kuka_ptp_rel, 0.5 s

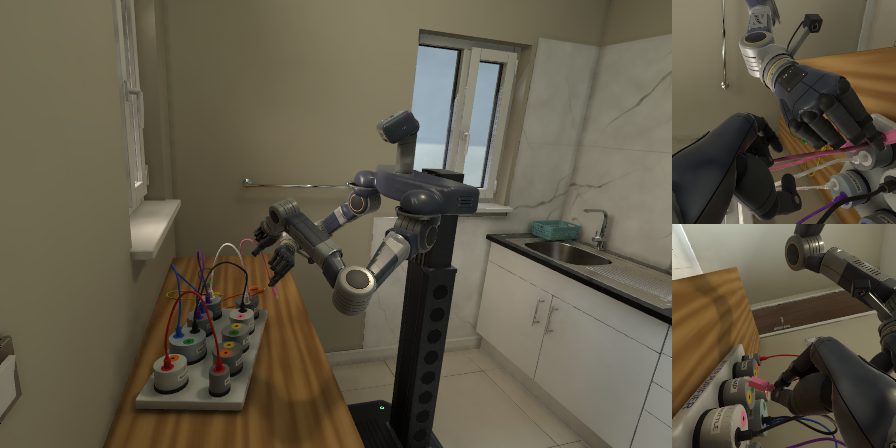R joints 55 52 -94 111 76 -28 -64, 464 21 1003, 63 42 -65, -16 89 42, 0, tips 16 40 125, 18 52 126, 7 45 63, -10 43 55, -22 42 51. L joints 31 74 -66 95 90 -65 -72, 510 -17 1092, 58 -27 -76, 43 91 0, 17, tips 17 -24 107, 17 -69 107, 6 -43 73, -10 -41 65, -21 -39 59. Torso joints 599. Base. Camera 602 1136 1504, -28 -92 -26, -96 27 6

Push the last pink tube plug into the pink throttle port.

R: PTP_REL {A1 -0.42, A2 0.11, A3 0.15, A4 -0.17, A5 -0.68, A6 0.09, A7 0.10}
R: GRIP(0.1)
R: SET_thumb({thumb_x -0.5, thumb_y -1.5, thumb_z 0.5})
R: SET_index({index_x -0.5, index_y 1.5, index_z 0.5})
L: PTP_REL {A1 6.81, A2 0.87, A3 3.90, A4 5.26, A5 4.49, A6 -5.11, A7 -0.03}
L: GRIP(15.2)
L: SET_thumb({thumb_x 0.9, thumb_y -0.9, thumb_z 0.3})
